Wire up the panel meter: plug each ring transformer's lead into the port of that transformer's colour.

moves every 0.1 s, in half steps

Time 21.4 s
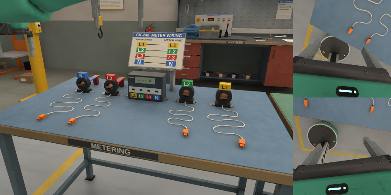C522 R484511412500600501600500504110e533469333 L378540459499600500600501504110e290488427

R498498496 L497498498
B501496497
B502487490
B504475481
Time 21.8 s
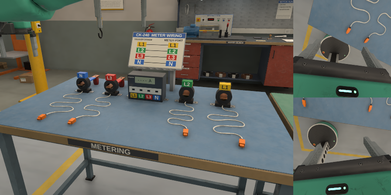C522 R488510410501600501600499502110e536469331 L383540460500600500600500502110e294488429

B506463473
B507453465
B507447460
B508442456
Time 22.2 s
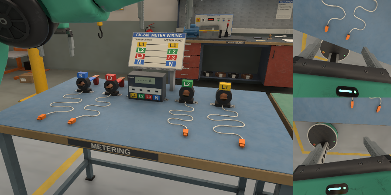C522 R516511403500600500600500493110e555469319 L415540462499600500600501493110e325488440

L496496495 B508440455
B508442456
B508448460
B507455466
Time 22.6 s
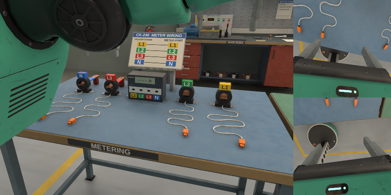C522 R551511387500600501598501480110e579469299 L460540459499600500598501480110e366488449

B505464473
B504476482
B502489491
hold
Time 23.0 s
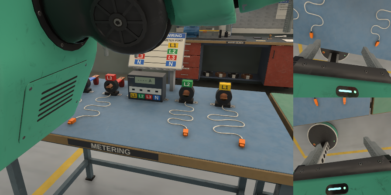C522 R566511379500600501597500474110e589469290 L479540456499600500597501474110e384488452

hold
hold
hold
hold
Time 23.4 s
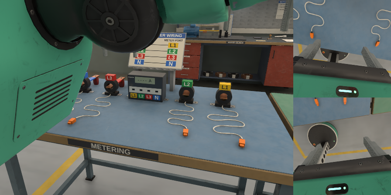C522 R565511379500600501597500474110e589469289 L478540456499600500597501474110e385488452

hold
hold
hold
hold
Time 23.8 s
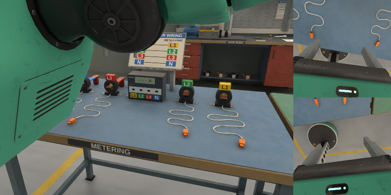C522 R565511379500600500597500474110e589469289 L478540456499600500597501474110e385488452

L495500496500496500490
L492504497503488500479
L481512495504470498500
L466520491506452499489
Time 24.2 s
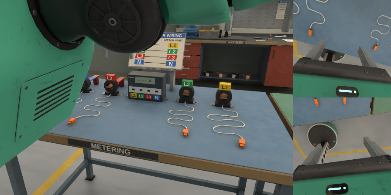C522 R565511379500600501597500474110e589469289 L475542456500600502599500490080e383489452

L452530490507434501500
L443538489509420502490
L440544486510414503500
L440546486509412505490
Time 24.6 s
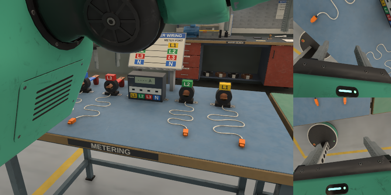C522 R565511379500600500597500474110e589469289 L464551453495600508588500547060e374491452

L441548487508412506500
L441548487508412509490
L443548486507414508500
L443550486505414509489
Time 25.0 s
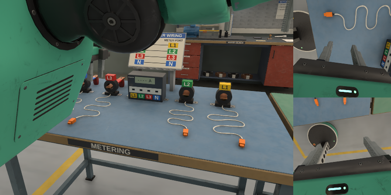C522 R565511379500600501597500474110e589469289 L451562451485599507541500591039e368496452

L441552487503412510500
L443550489501412511500e478530496
L444552487499412512500e476530494
L449554488497414510500
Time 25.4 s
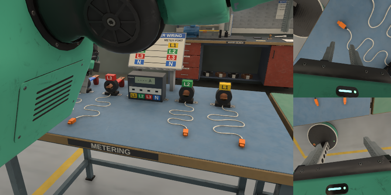C522 R565511379500600500597500474110e589469289 L440574449476597493476500597038e362503451

L449556488495414509500
L450556489495414509500
L457552490494414508500
L465548490492416507500
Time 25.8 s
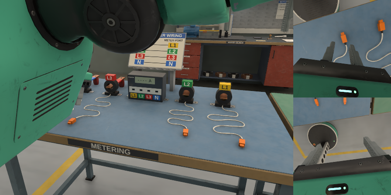C522 R565511379500600500597500474110e589469289 L430586447480595474422500562038e352512448

L472538493492428507500
L481526495495442504500
L490514497496462502500
L494506498497482500500
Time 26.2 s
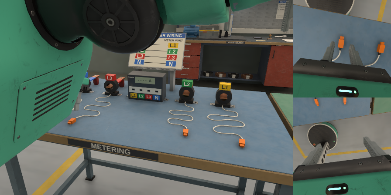C522 R565511379500600501597500474110e589469289 L427591447488593465405500531038e345517445

hold
hold
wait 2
L497498498
L495498496
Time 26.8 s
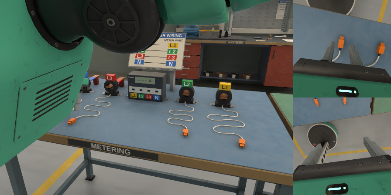C522 R565511379500600500597500474110e589469289 L427591447489593464404500529038e345517445

hold
hold
L498498499
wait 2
L498502496
L498506496
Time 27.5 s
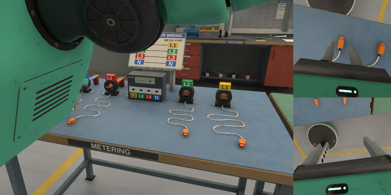C522 R565511379500600500597500474110e589469289 L427592446489593464404500529038e344517445

L499518494
L501528496
L500536497
L497540498e508514499
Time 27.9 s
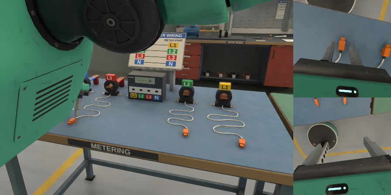C522 R565511379500600500597500474110e589469289 L427598446489593464404500529038e346520444

L497536498
L498526499
L498516499
L498506499
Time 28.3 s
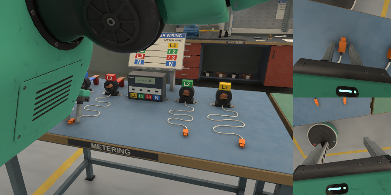C522 R565511379500600500597500474110e589469289 L427603446489593464404500529038e347522444

hold
L497500498500500500462
hold
L498498499
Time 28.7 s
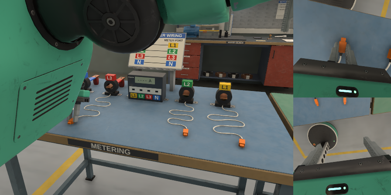C522 R565511379500600500597500474110e589469289 L427604446489593464404500529017e347522444

hold
L498498499
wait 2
R497502498500500500491 L498494499
R497508498500500500482 L498488499
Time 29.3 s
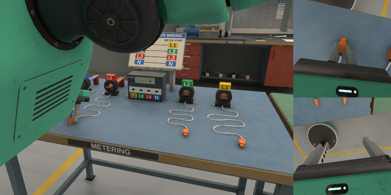C522 R565511379500600500597500474106e589469289 L427604446489593464404500529017e347522444

R497524498 L502472501501504498500
R497540498500500500492 L508458503500512500500
R497560500501504498500 L522444507500530500500
R495574504503512500491 L540436514500550500500
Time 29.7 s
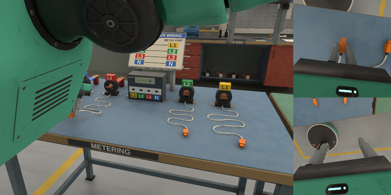C522 R565518379500600500597500474084e589471289 L428597446487593465406500535017e350518446

R492582507504530498500 L554440522500568500500
R491582511505550496491 L563450526500580500500
R489580514508566496500 L569460528500586500500
R485578516509578495491 L572470531500586500500
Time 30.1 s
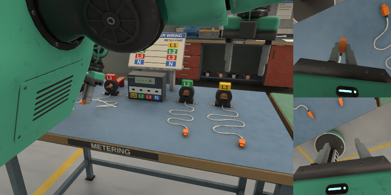C522 R564539382503600504582500442066e591474292 L443584452469593479444500583017e370512451

R481576521509584492500 L573478534500586500500
R479574527507586491491 L573484537501586498500
R478574531506586489500e514690569 L575488538501588498500
R477572536503586490491e496686580 L575492538501588498500
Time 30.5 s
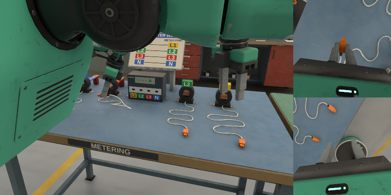C522 R560556388512599504531500405048e595502303 L460581460462593502506501600017e390507451

R472566542501588488500e483662591 L575496541501588498500
R468562544500586487497e478612597 L571502542501588498500
R465560549500586487500e480568601 L570506544501588498500
R465556551497586488500e481538602 L568508546501588498500
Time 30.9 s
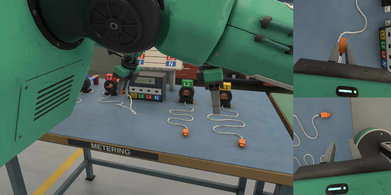C522 R554571398519598493466500406036e592527323 L477581469471592525566501575017e403503448

R464554553495586491500e480524601 L570512547500588497500
R464550556495588491500e478510600 L568516550500588497500
R463546557493586492500e478498597 L562520551500588497500
R460540558492586494500e477488591 L555522553501584498500
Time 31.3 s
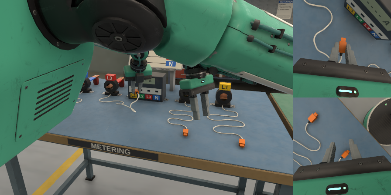C522 R547583411515596476416499446036e588530345 L492585480492593536598501518017e408504447

R463534555491586495500e480482578 L545526553501574498500
R466528550492584497500e478492564 L536528548500560497500
R475520539494572498500e479510540 L522524537500538497500
R479514527494558501500e483518522 L512518527500520497500
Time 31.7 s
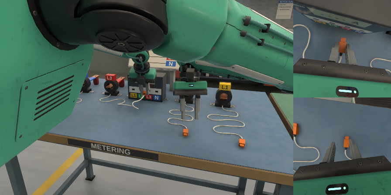C522 R540590422499593464400500504036e584529359 L501591490509593536597501474017e411509445

R487506513497538500500 L503510515
R494502505500518500500 L499502504501502498500
R496500502500506500500 L497498500
hold
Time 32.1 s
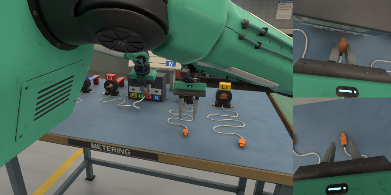C522 R539591424492593464403500522036e582531360 L502592492511593536595500470017e412510445

hold
hold
hold
L497498498
R496496495
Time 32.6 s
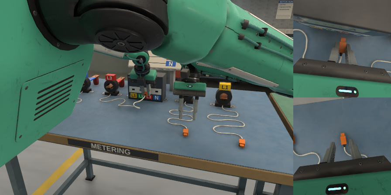C522 R539591424492593464402500522036e582531360 L502592492511593536596500470017e412511445

R496494495
hold
hold
hold
L500496503
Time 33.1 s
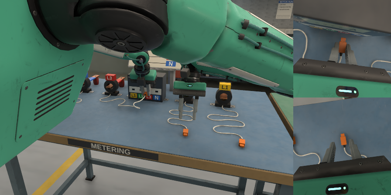C522 R539591424492593464402500522036e583530359 L502592492511593536596500470017e412511445

R497500498 L502494507501502498500
R497506498 L503494510
R497512498 L500496513503500500500
R497516498 L501498511
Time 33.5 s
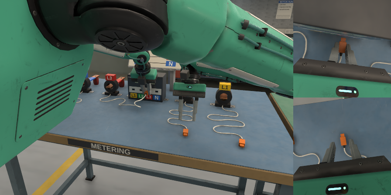C522 R539592424492593464402500522036e582531359 L503592495512592537595500470017e413511444

R495520496 L500498510
R495522496 L501496508
R495522496500502500500 L501498511
R497524498 L502498514
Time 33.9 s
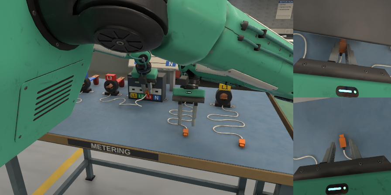C522 R538597423492593464403500522036e582533359 L504592497511592537595500470017e415512443

R497524498 L502498517
R498522499 L502498520
R497520500 L502498520
R497514500
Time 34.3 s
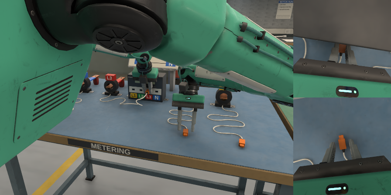C522 R538602423491593464403500523036e581535359 L504592498511593536595501470017e417512442

R498510499
L499498507
R500502500500500500464 L497498500
L497498498
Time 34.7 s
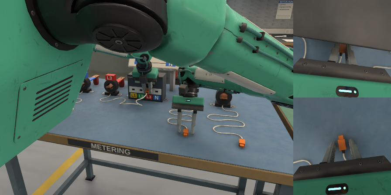C522 R538604423491593463403500523035e580536359 L504592498511592536595500470017e416512442

L496498495
L496498495
hold
hold
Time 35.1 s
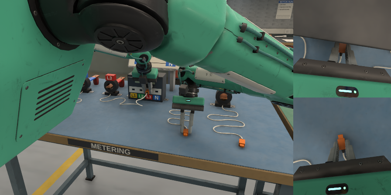C522 R538604423491593463403500523017e581536359 L504592498512592537595500470017e415512443

hold
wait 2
L496498495498500499513
hold
hold
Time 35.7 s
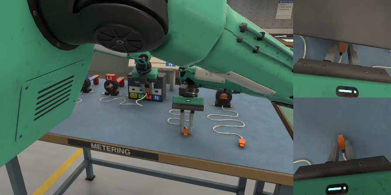C522 R538604423491593464403500523017e581536359 L504592498512592537595500470030e415512443

hold
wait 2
L496494495
L496490495
L493478489
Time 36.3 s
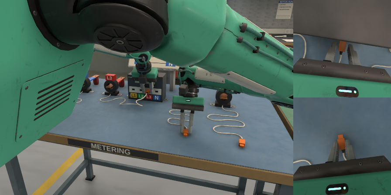C522 R538604423491593463403500523017e580536359 L504591498512592537595500470030e415511443

L488460480
L469448468500492500500
L444446459500480500500
R497496498 L423454453500464500500
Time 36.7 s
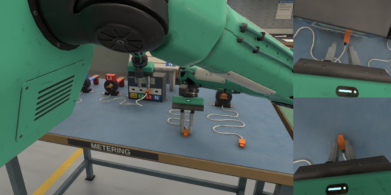C522 R538604423491593463403500523017e580536359 L497582492509592538597500476030e405503448

R496492499 L407468453500444500500
R497480500500498500500 L400482455497426500500
R495464504500494500500 L398492459497418500500
R487448510500480500500 L395500459499416502503
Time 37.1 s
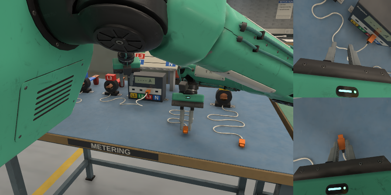C522 R538600423492593463402500521017e581534360 L477577483491592537597499526030e393498451

R476438522500462500500 L393504462499414502500e458502505
R461438533498442499500e479452572 L394506463499414502500e454504504
R453444544498426499500e470422593 L393508465499414502500e448512505
R449452552501418498500e461416596 L393512465498414499500e439516503
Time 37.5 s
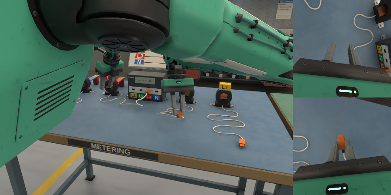C522 R531588431507593463402500480017e577524374 L455578476471592524563499578033e382498452

R447462555500416500500e452436587 L391514464498414499500
R447470558500416500500e443456580 L394514463499416502500
R445478561500416500500e441454573 L396516465499416502503
R444484563502414501500e442458564 L396518465499414502500
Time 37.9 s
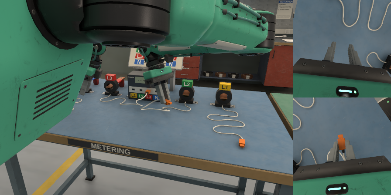C522 R519582444528592475434500425017e566512391 L432582469462593502504499600036e365502452

R447486565502416501500e448472551 L395520466498416499500
R447492565502416501500e447482545 L397520466500416500500
R447496568502414501500 L399520464500416500500
R450500568500414500500 L405520466500416500500
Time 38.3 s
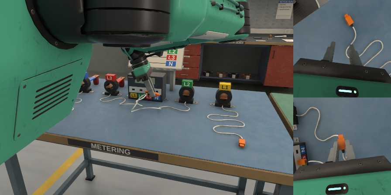C522 R508580459538593497492500400017e556506401 L409587462469593479444500583036e342506446

R452504569500414500500 L412520470500416500500
R455508571502414501500 L428516475500424500500
R459512572500414503500 L449512478498436499500
R465518571500414503500 L470508487500454500500
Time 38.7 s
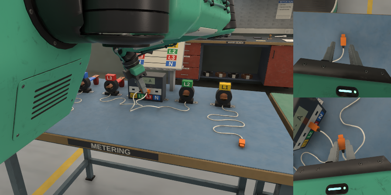C522 R499581473534592517547499412017e549504406 L394590457484593467410500544036e322508436

R471522573500416503500 L486504492499474502500
R479526570502422501500 L496500495499488502500
R486526563502434501500 L500498497
R495524552502452501500
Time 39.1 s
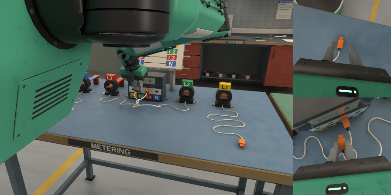C522 R493587491516593534591499459017e546506408 L391591456490593464404500527036e319509434

R502520537500474503500
R504514521500490503500
R503506510
R503502502
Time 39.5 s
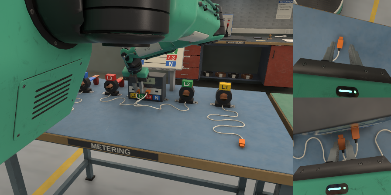C522 R493591497511593536596500471017e543509409 L391591456490593464404500527036e319509433

R502500497500500500500
R502498497
hold
hold
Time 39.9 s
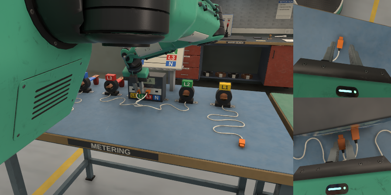C522 R493591497511593536596500470017e543509409 L391591456490593464404500527036e319509434

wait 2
R504498495 L504496498
L505496496
hold
R501498498
hold
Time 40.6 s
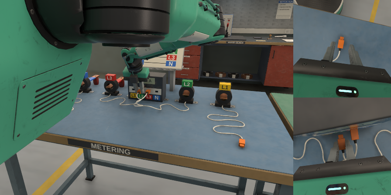C522 R494591497511593536596500470017e544509408 L392591456490593464404500527036e320509434

hold
R499502502503498500500 L501500498
R496504505 L501502498
R498504506503498500500 L501506496
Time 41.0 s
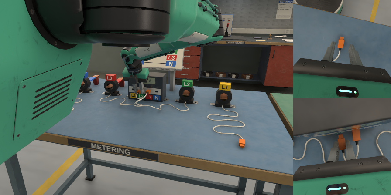C522 R493592498511592537596500471017e543510409 L392592456490593464404500527036e320509434

R501500506 L501510496
R502500507 L501514496
R504498508 L502518497
R505498509 L502522497
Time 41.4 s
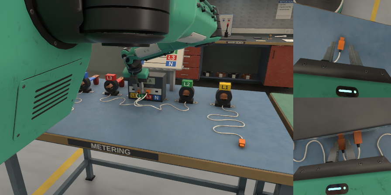C522 R493592500511592537596500472017e542510409 L392596456490593464404500527036e320511434

R506498512 L502522497501502498500
R506498515 L502520497e512506507
R506498518 L502522497
R508498519 L503520500
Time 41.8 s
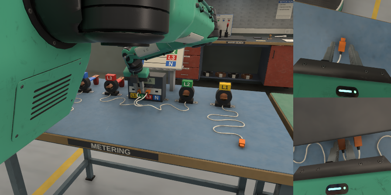C522 R494592502511593536596500472017e540511410 L392601455490593464404501528036e322512434

R508498519 L501520498
L501514498
L500508500
R504498508 L502504501
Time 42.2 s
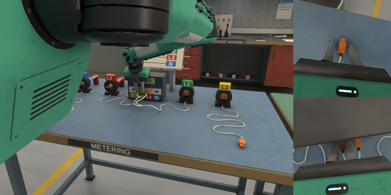C522 R494592502511593536596500472017e539511410 L392603455490593464404501528036e322514434

R503498502 L502502501500500500464
R501498498
R501498496
hold
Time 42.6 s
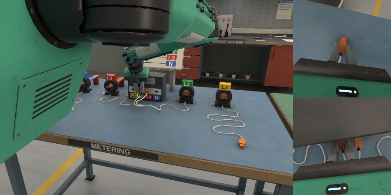C522 R494592502511592537596500472017e540510410 L392604456490593464404501528017e322514435

hold
R501498496500498500513
hold
hold
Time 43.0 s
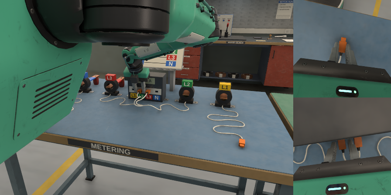C522 R494592502511592537596500473030e541510410 L392604455490593464404501528017e322514434

hold
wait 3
R501492496
R500486490
R502468478 L502494497
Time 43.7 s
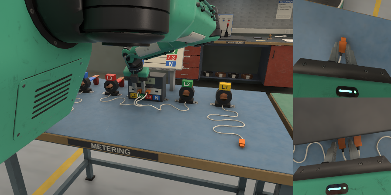C522 R494591501511592537596500473030e541509409 L392604455490593464404501528017e322514434

R507452465500504500500 L504484498502502501500
R527444442500514500500 L513464500502506501500
R547450423500528500500 L527446501500512500500
R568464413500550500500 L553434503499530502500
